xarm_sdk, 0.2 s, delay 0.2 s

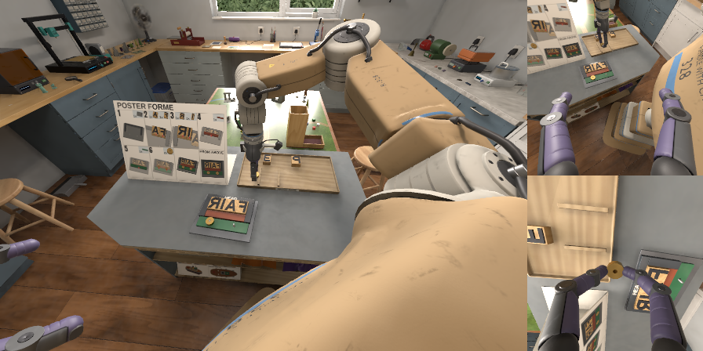R 421 -322 95, 0 -1 -100, -71 70 -1, 20, tips 0 -19 146, 0 18 146. L 262 87 347, 12 -77 -63, -95 -28 16, 126, tips 0 75 146, 0 -74 147. Base. Head -42 47. Camera 80 -53 547, 51 -46 -73, -67 -74 0
right.set_servo_cartesian([421.1, -321.9, 95.1, -179.6, -0.2, -134.6])
right.set_gripper_position(135)
right.move_thumb(0.0, -18.6, 145.7)
right.move_index(0.0, 18.0, 146.2)
left.set_servo_cartesian([261.9, 87.0, 346.5, 166.1, -49.4, -62.7])
left.set_gripper_position(850)
left.move_thumb(0.0, 74.6, 146.0)
left.move_index(0.0, -74.1, 146.5)
base.move(0.0, 0.0, 0.0)
head.move(-42.0, 46.8)

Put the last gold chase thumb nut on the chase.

right.set_servo_cartesian([387.3, -241.5, 90.5, -179.8, -0.1, -116.9])
right.set_gripper_position(35)
right.move_thumb(0.0, -9.7, 142.3)
right.move_index(0.0, 4.7, 141.3)
left.set_servo_cartesian([262.1, 87.3, 346.2, 166.1, -49.5, -62.7])
base.move(0.1, 0.1, 0.0)
